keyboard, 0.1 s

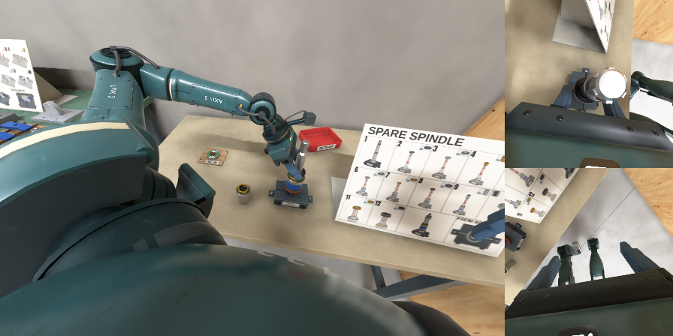R 365 230 57, 0 100 0, 69 0 -72, 110. L 136 360 344, 54 83 -15, -27 1 -96, 47. Base. Head 46 46. Camera 505, 0 72 69, 100 0 0

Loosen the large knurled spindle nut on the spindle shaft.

L> q7 x10
